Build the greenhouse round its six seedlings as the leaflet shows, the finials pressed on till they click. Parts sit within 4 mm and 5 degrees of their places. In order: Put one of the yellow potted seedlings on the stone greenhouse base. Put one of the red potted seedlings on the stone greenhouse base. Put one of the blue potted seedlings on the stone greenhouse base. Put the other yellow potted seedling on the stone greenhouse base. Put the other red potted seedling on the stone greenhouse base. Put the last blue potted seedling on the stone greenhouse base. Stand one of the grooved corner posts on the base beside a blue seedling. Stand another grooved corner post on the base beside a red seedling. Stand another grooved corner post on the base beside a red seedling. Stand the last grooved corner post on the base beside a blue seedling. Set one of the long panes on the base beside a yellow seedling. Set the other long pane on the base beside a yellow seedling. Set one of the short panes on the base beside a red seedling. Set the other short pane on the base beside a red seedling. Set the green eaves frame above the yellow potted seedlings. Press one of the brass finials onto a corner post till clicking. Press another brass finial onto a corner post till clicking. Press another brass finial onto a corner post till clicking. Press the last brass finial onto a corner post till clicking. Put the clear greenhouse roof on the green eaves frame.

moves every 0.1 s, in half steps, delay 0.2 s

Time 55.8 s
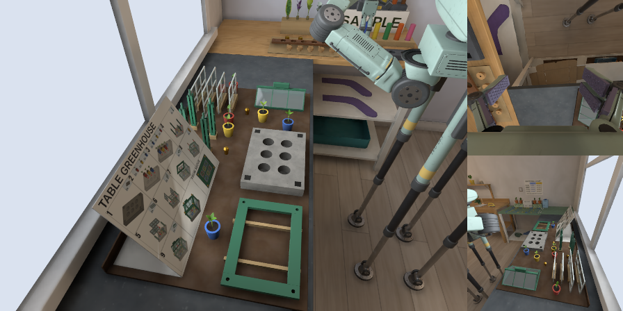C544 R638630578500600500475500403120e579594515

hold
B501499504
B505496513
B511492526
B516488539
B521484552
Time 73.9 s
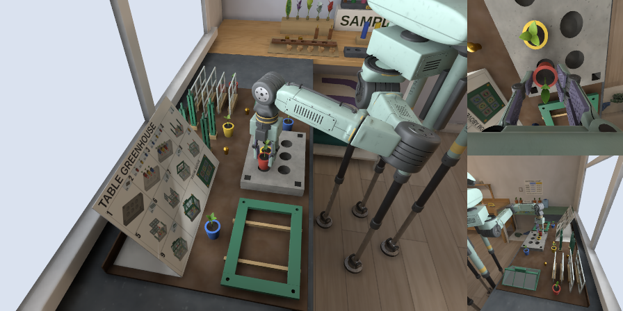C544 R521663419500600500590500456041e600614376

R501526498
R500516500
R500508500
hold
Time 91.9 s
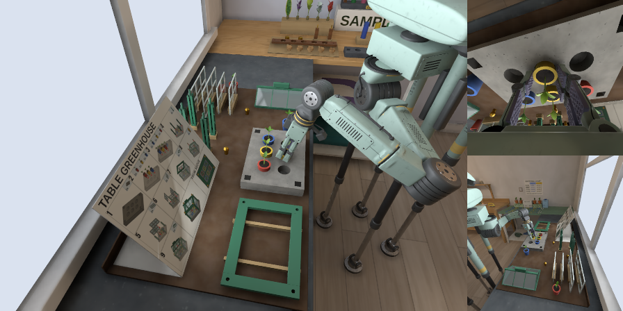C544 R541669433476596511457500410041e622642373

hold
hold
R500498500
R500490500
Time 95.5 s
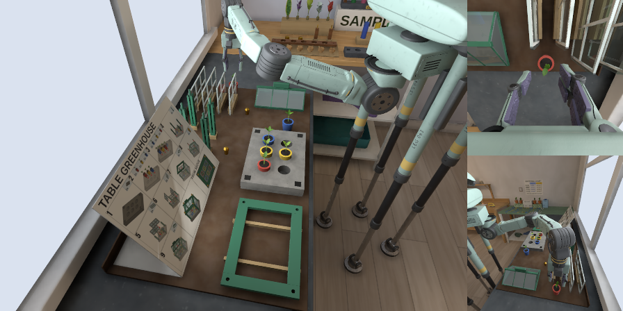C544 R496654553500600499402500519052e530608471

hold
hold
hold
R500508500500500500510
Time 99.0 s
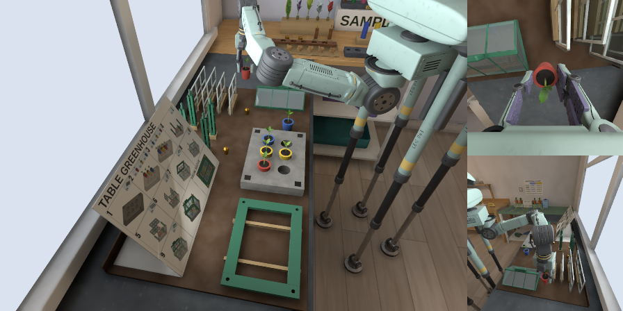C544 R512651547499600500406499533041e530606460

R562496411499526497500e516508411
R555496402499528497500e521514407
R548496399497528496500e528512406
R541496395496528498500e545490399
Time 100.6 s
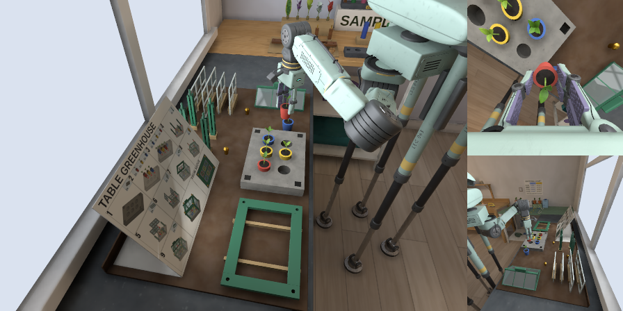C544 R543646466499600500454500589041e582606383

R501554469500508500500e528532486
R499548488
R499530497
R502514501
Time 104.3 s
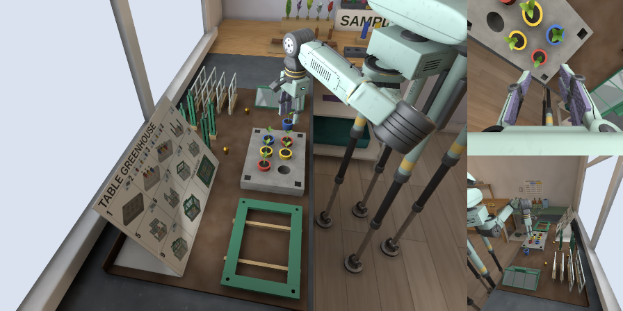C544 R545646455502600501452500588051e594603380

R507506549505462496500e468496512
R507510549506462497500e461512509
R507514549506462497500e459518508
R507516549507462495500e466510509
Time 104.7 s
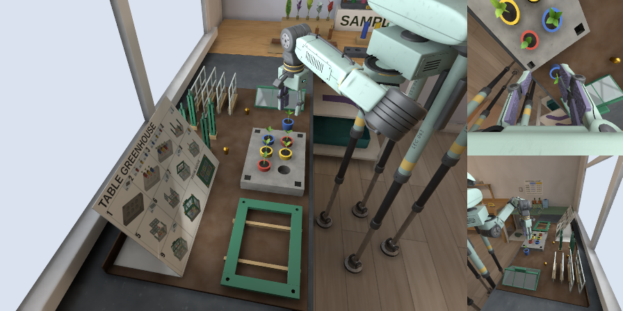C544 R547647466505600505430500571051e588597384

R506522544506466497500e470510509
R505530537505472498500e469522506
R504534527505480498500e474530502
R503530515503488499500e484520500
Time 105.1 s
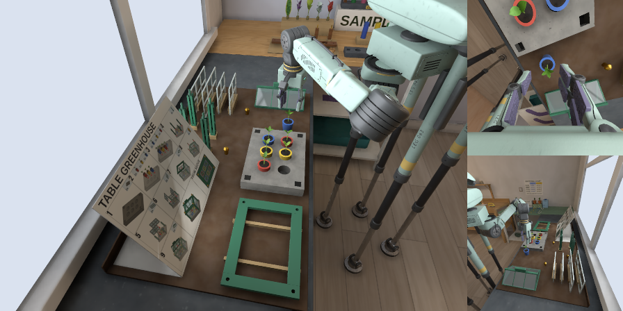C544 R548651476506599510414500550051e581600386

R501520507
R501508503500498500500
hold
hold
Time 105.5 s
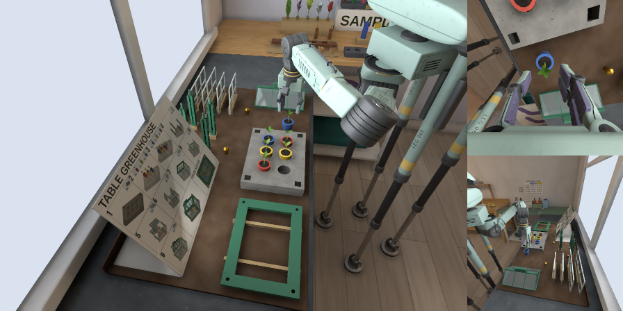C544 R549656479506599512410500544051e577604387

hold
R500508500500500500511
R500520500
R500538500502502501500
R500550500e499522493
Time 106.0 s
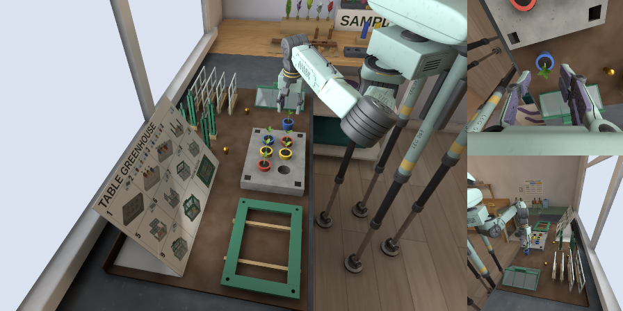C544 R549657479506599512410500543056e577604387

R501552498e500516496
R500546500
R500534500
R500522500
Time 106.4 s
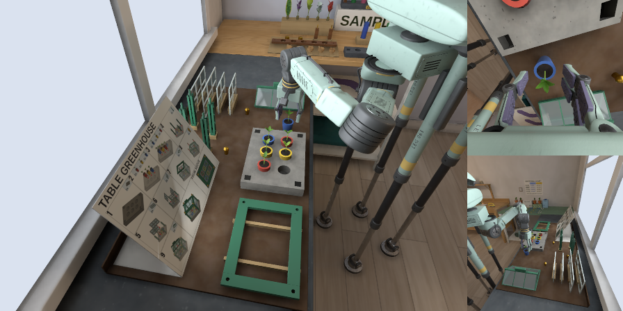C544 R549667479506599513410500544062e576608386

R500512500
hold
hold
hold
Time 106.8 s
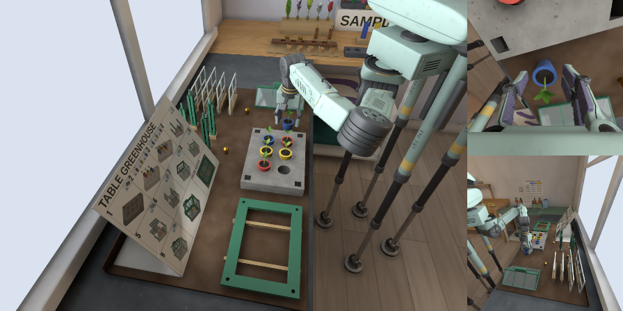C544 R549672479506599513410500544062e575610385

R501500498500500500460
R501500498500500500460
R500500500500500500460
R500500500500500500460
R500500500500500500460
R500500500500500500460
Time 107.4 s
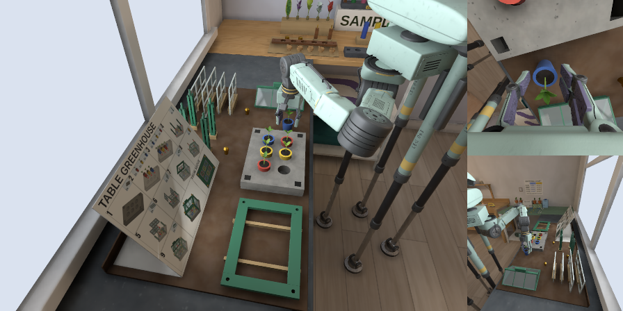C544 R549672479506599513410499544051e575610385

R500500500500500500490
R500500500500500500490
R500494500500500500490
R500486500
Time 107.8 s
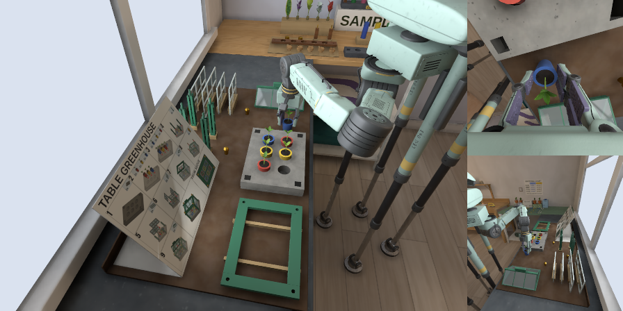C544 R549671478506599513410499544041e575610385

R503468495500496500500
R507450488500492500500e525478495
R514434474501486498500e548474487
R525430454501476498500e575478479
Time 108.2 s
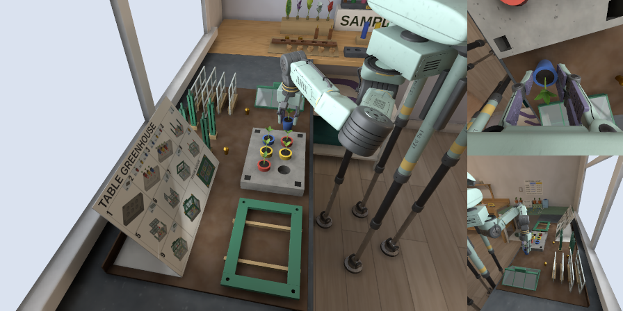C544 R549668478505599513410499543041e576609385

R530440439501468498500e596492470
R533456429498462499500e606498471
R532472428499462497500e608506476
R528482427499462497500
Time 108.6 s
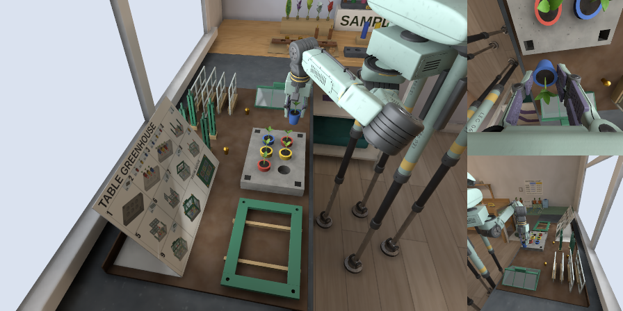C544 R554654469503599514404499528041e592605380

R527486424499462497500
R522490421498460499500e606522493
R518494421500460500500e601520502
R510496422498462499500e591518504
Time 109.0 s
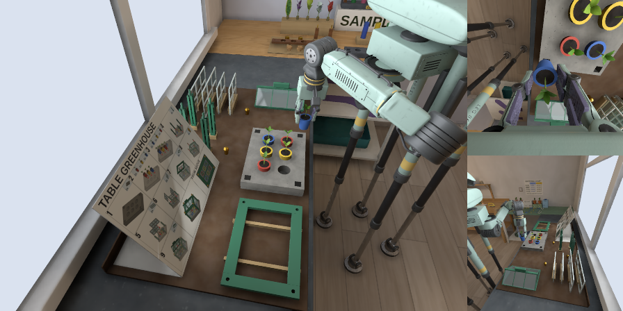C544 R560650454500599514400500501041e614609376

R502494421498462499500e570514508
R491494420498462499500e558506511
R477494424498462499500
R462496432498462499500
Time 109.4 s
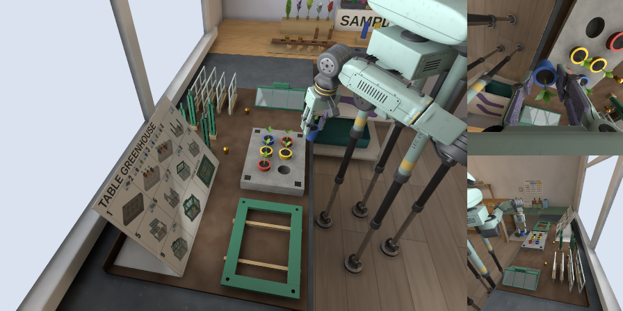C544 R562648438496599514404500473041e633613376

R448496440498462499500
R438498451499462502500e478474502
R434504462499462502500e470470502
R431512472499464502500e460474499
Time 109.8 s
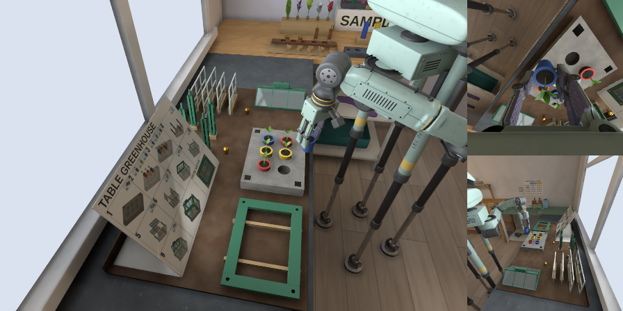C544 R555647423494599512415501447041e637612377

R439528483499470502500e461486497
R456544492499480502500
R477546497499490502500
R491536500499496502500
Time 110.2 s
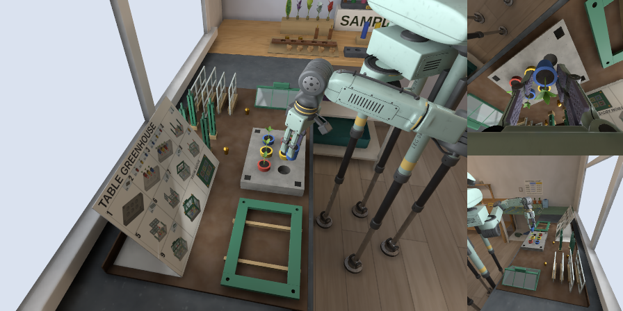C544 R541650417491599510431501428041e629607377

R497522501
hold
hold
hold
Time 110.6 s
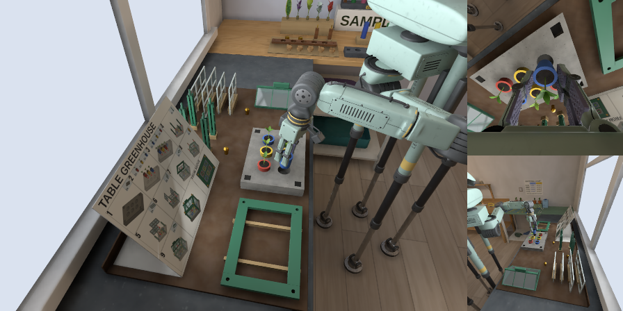C544 R538658416490599509435500424041e628610376

R499508502
R499518502499500502500
R499530502
R502538501499500502500e505512498
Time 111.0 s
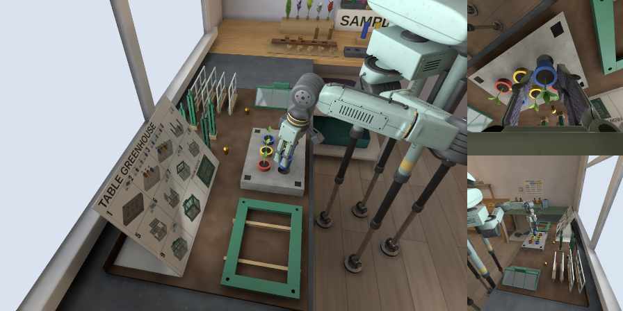C544 R538659416489599509435500424041e627610376

R500540500e503508499
R500534500e504510497
R500526500
R500518500
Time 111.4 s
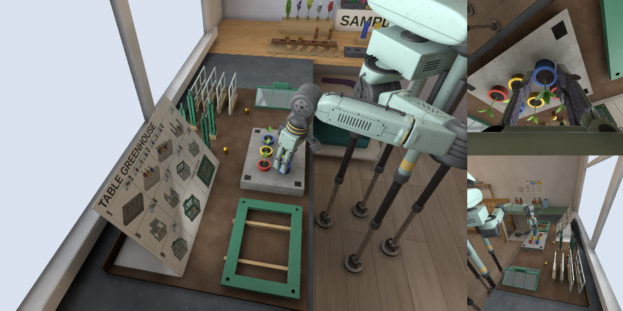C544 R538666416489599508435499424041e628612376

hold
hold
R500502500500500500510
hold
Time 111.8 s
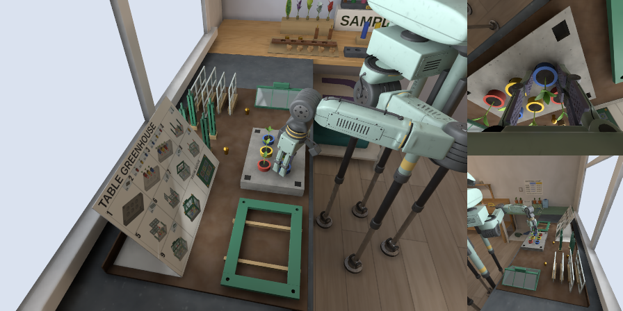C544 R538670416488599508435499424041e628614375

hold
hold
R500498500
R500490500
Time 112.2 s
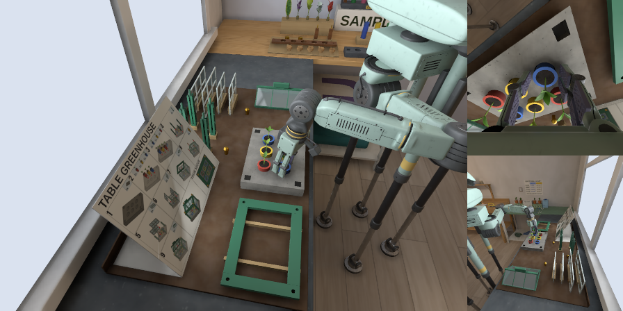C544 R538670416488599508435499424051e628614375

R500478500
R500458500
R500438500
R496418503e494458511
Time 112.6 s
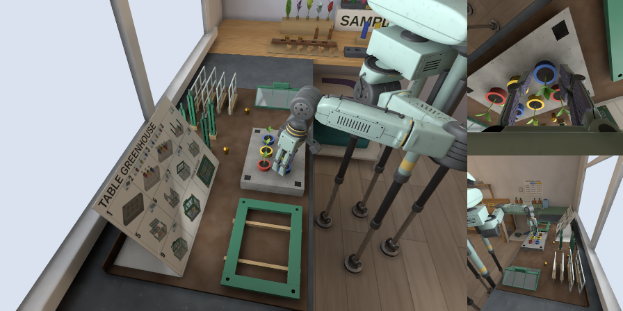C544 R538667417488599508435499424051e628614375

R490408506500498500500e484450512
R469418515500492500500e462450511
R447434526500488500500e439450512
R425460534500484500500e412472507
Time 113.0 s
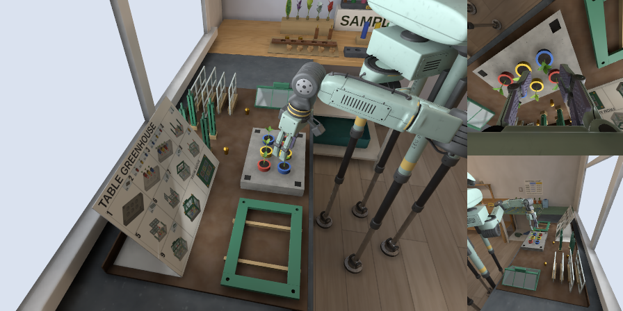C544 R537649417488599508436498423051e627606377

R409474542502480501500e390490506
R403484545502478501500e384504508
R402486547502478501500e385508515
R403486545501478503500
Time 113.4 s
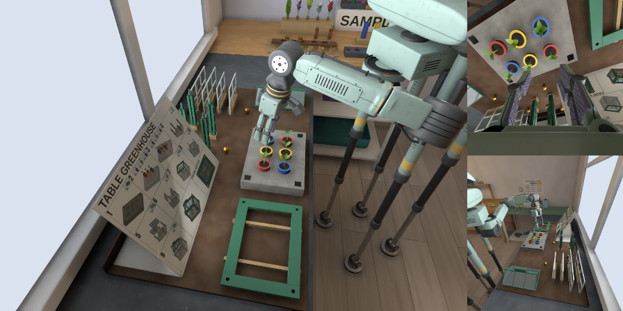C544 R520641425487599507446499416051e609599379

R400486546501478503500e396498533
R400486546501478503500e396506537
R400488546501478503500
R402488547501478503500
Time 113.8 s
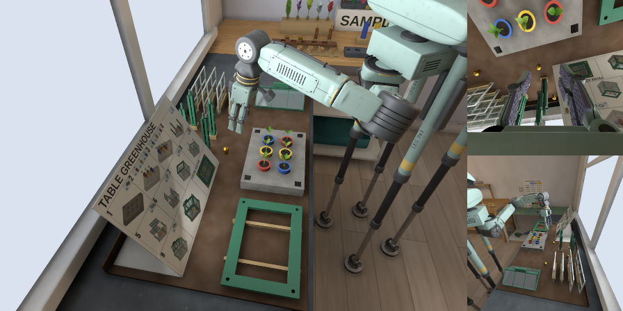C544 R502638434486599506458500409051e586599384

R406486545501478503500
R418488538500480504500
R434490530500484504500
R453494520501490503500e468490535
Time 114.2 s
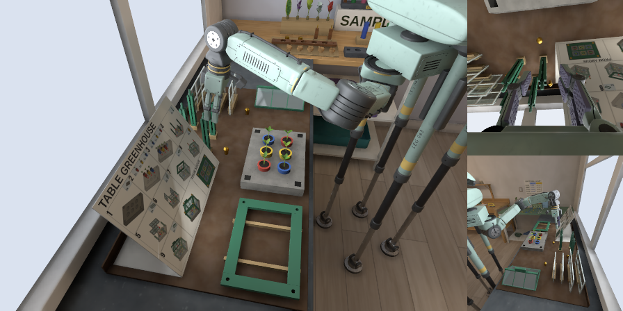C544 R480634445485599504474500403051e566598396

R471496512499494502500e480492524
R486498504e493496510
hold
hold
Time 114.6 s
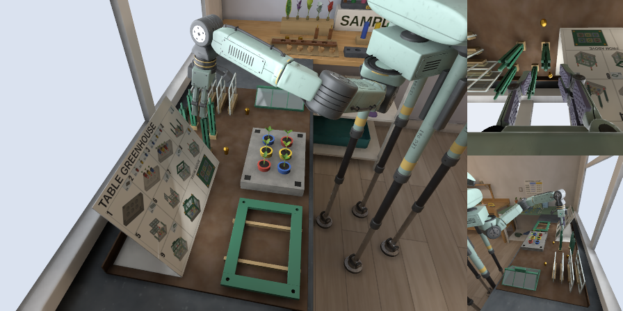C544 R471633449484599503481500402051e558597404

hold
R500508500502500501489
R498518499502498501500
R499532497
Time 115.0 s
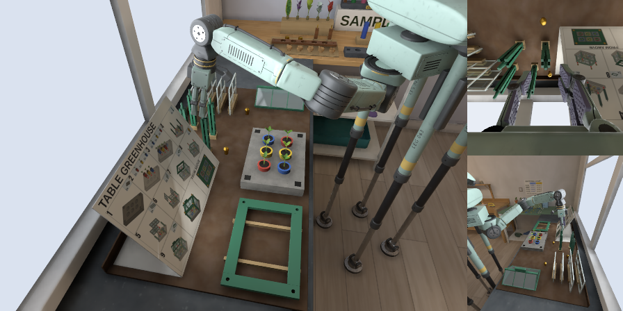C544 R471633449483599503481500402051e558596404

R499544497
R499554497
R500554500e501518489
R500548500
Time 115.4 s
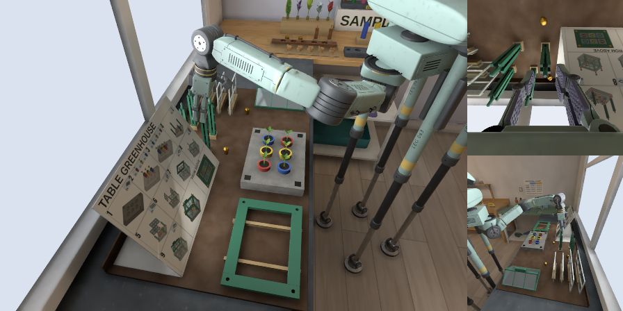C544 R471641448483598503482500402040e558600402

R500538500
R500528500
R500520500
hold
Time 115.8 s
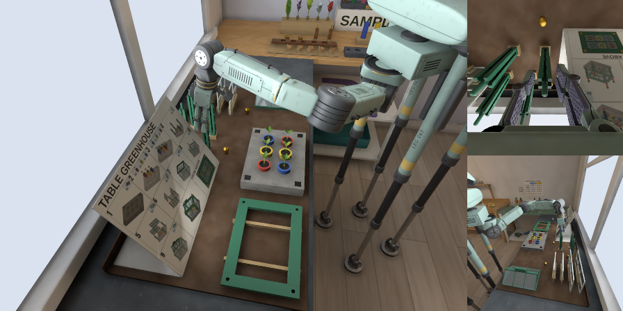C544 R471650448483598503482500402040e558604400

R500502500
hold
hold
R500500500500498500460
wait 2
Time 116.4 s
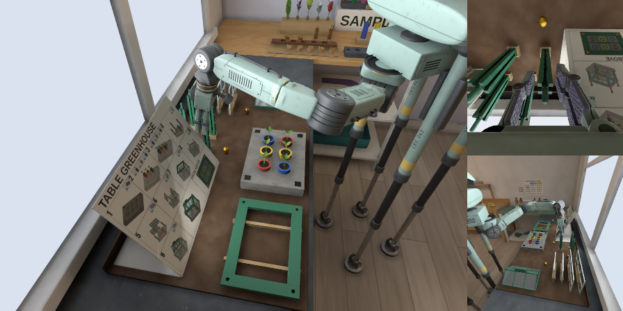C544 R471652449483598504482500402040e558605399

hold
hold
hold
hold
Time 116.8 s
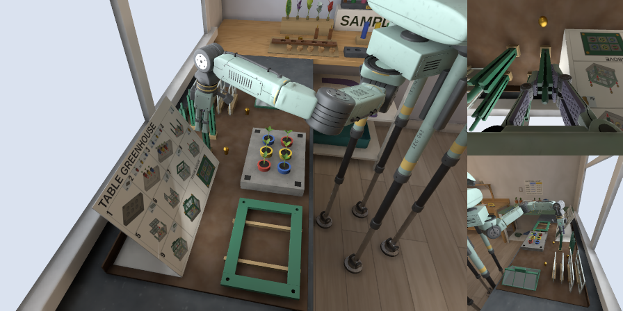C544 R471652449483598503483500401020e558605400

hold
R500496500
R500488500
R500472500
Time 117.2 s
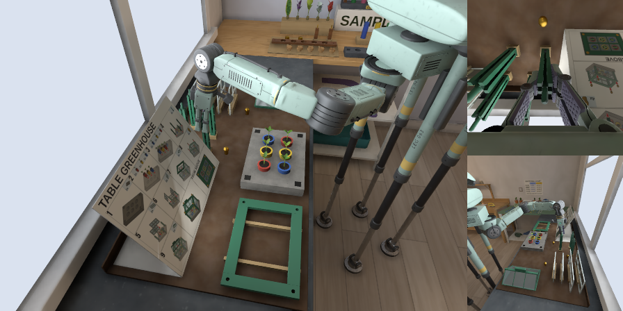C544 R471652449483598503483500401019e558605400

R500454500e501476510
R500444500e502470513
R502442501e501472514
R499452502e501478512
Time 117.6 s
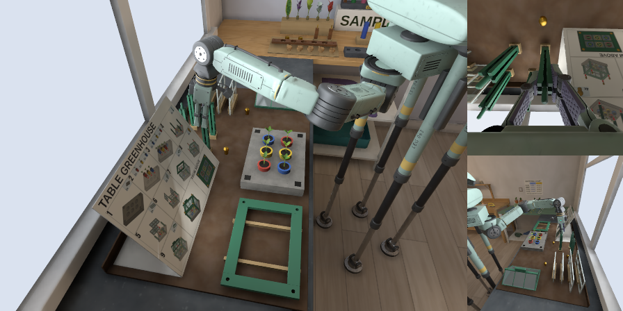C544 R471645448483598503483500401019e558603401

R499466502
R500480500
hold
hold
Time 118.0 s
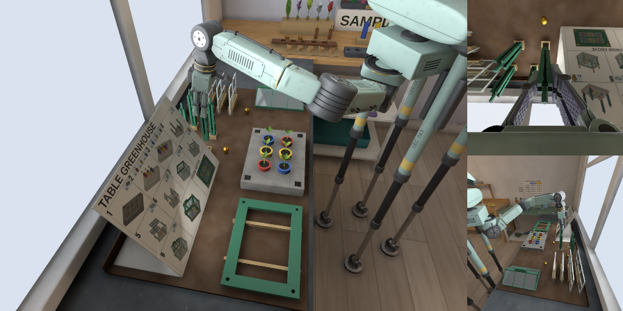C544 R471636449483598503483500402019e558598403

hold
R501490498
R507478495
R523462487
R540452476
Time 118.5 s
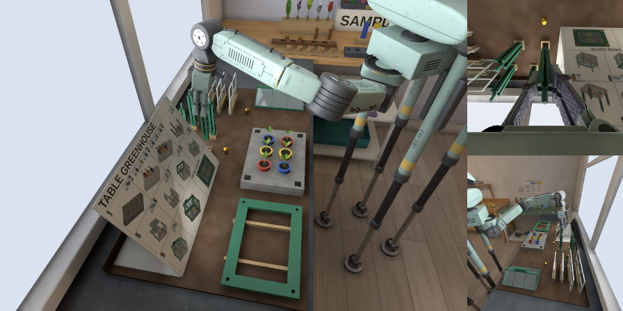C544 R471635448483598503483500401019e558597403

R564450462500502500500e558476468
R582454449e576478457
R593462441e586486451
R596468440e587494452
